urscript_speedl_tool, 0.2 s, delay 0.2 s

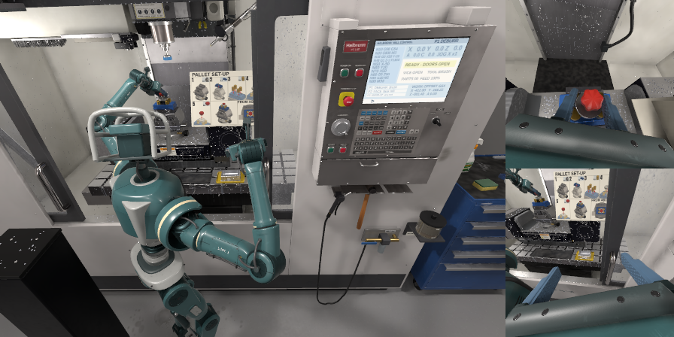R -42 432 795, -12 39 91, 96 -17 20, 110. L -549 438 1472, 21 65 73, 96 -1 -28, 44. Base. Camera 1886, -2 55 83, 100 3 0

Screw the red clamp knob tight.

speedl(in_tool([0.000, 0.000, 0.000, 0.00, 0.00, 0.00]), a=5) # right
rq_move(0) # right
speedl(in_tool([0.003, 0.004, -0.005, 1.53, 0.03, -1.29]), a=5) # left
rq_move(154) # left
set_base([0.000, 0.000, 0.00])
